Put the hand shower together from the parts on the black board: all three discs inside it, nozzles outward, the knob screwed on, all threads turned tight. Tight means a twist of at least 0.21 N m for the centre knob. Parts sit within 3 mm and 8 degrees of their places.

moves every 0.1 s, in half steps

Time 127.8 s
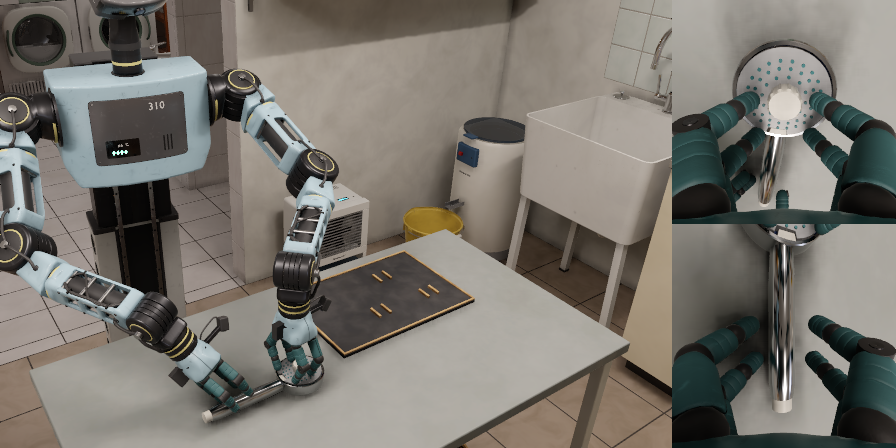C529 R458721494560580503554462425040t519472631i519528631m481528631r481472631e358667528 L485719511500600500570500429041t519529631i519472631m481474630r481527630e491651587

R494474502 L500464503m500498501
R490458503 L497440507494500499500
R488450504 L495426514488500497500r500501500
R481438501 L491426526477500492500
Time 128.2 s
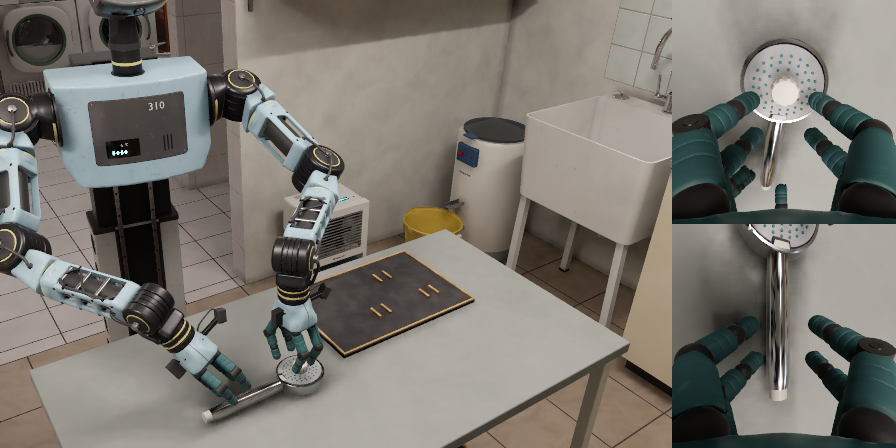C529 R457716494560580502554462425040t519472631i519528631m481528631r481472631e355666527 L485711512501600496570497429040t519528631i519472631m481472631r481528631e494650589

R474424501 L488434538465500489500
R464406501 L485444548455500486500
R457392502 L483448552447500484500
R454388501 L481452556444500484500
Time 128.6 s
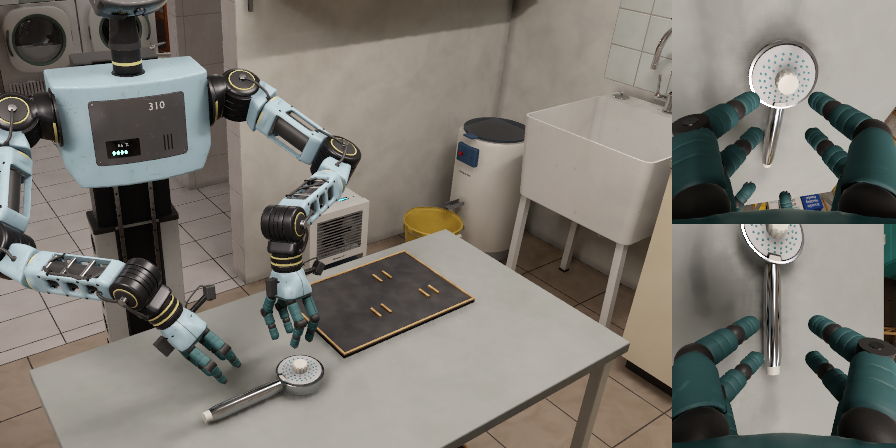C529 R452702494560580502553462425040t519472631i519528631m481528631r481472631e350664524 L484702517509596473569475433040t519528631i519472631m481472631r481528631e503649602

R456394500 L479452557444500484500
R463412500 L480454554447500484500
R473436500 L480456551448500486500
R483460500 L482464543456502487500
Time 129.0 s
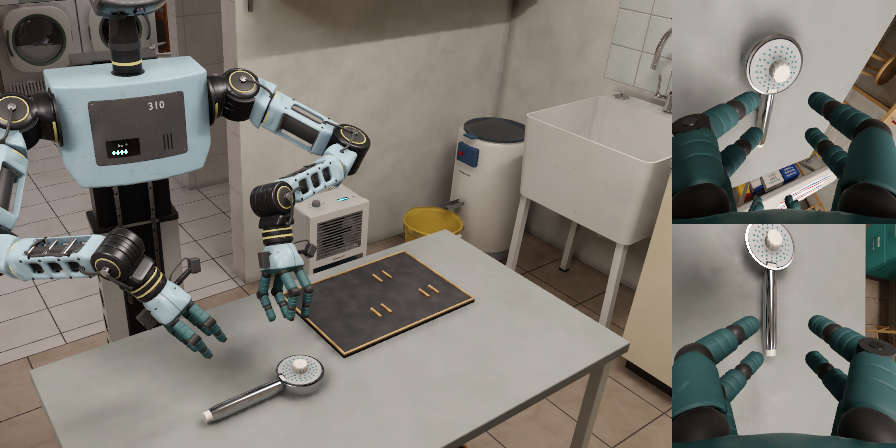C529 R447689494560580502553462425040t519472631i519528631m481528631r481472631e344661521 L482695524517584448566451443040t519528631i519472631m481472631r481528631e509649618

L486472535464502491500
L488480524475502493500
L492488516485500496500
hold
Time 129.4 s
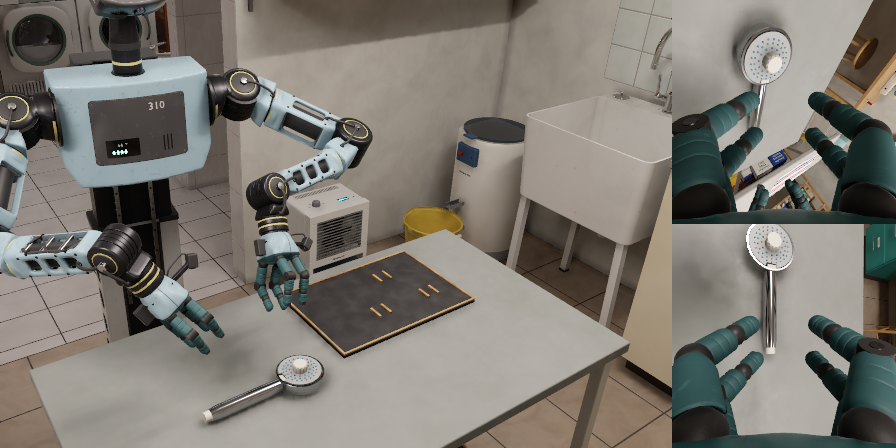C529 R446688494560580503554462425040t519472631i519528631m481528631r481472631e344660521 L480691528520575437564441450040t519528631i519472631m481472631r481528631e511648626

L496496505496500498500
hold
hold
hold
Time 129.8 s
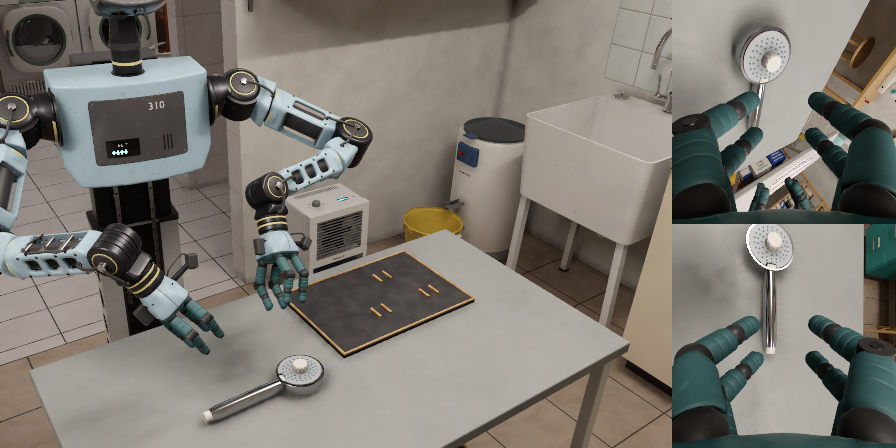C529 R446688494560580503554462425040t519472631i519528631m481528631r481472631e344660521 L480691528520574436563440451040t519528631i519472631m481472631r481528631e511648627

hold
hold
hold
hold
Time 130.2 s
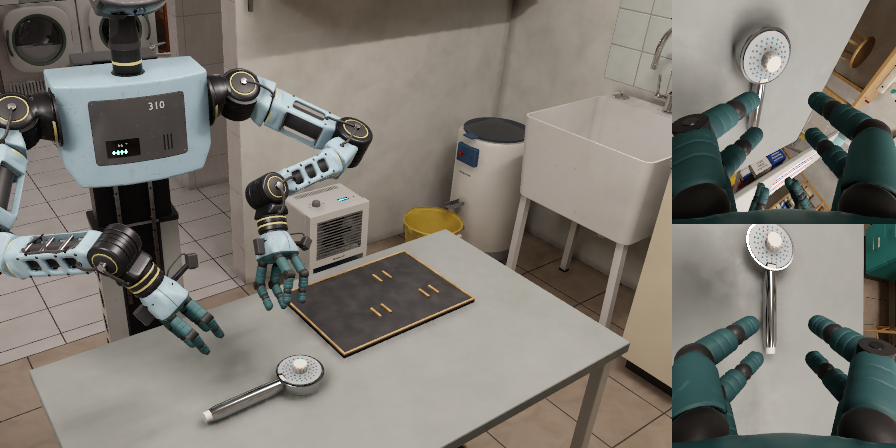C529 R446688494560580503554462425040t519472631i519528631m481528631r481472631e344660521 L480691528520574436563440451040t519528631i519472631m481472631r481528631e511648627

hold
hold
hold
hold
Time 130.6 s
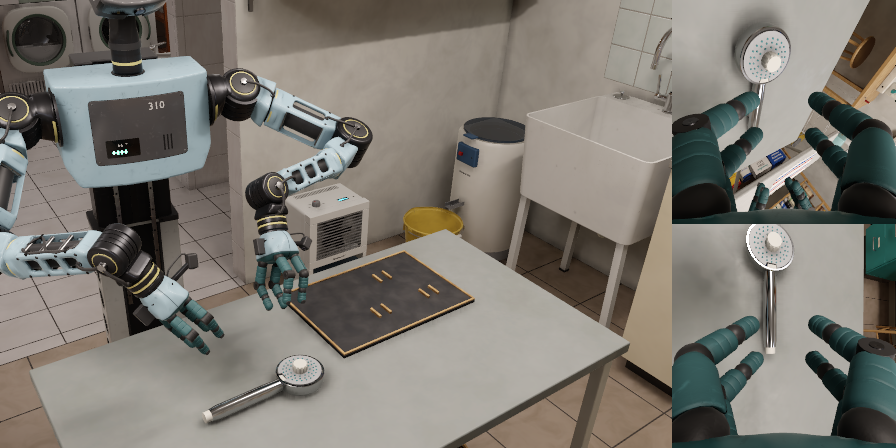C529 R446688494560580503554462425040t519472631i519528631m481528631r481472631e344660521 L480691528520574436563440451040t519528631i519472631m481472631r481528631e511648627

done
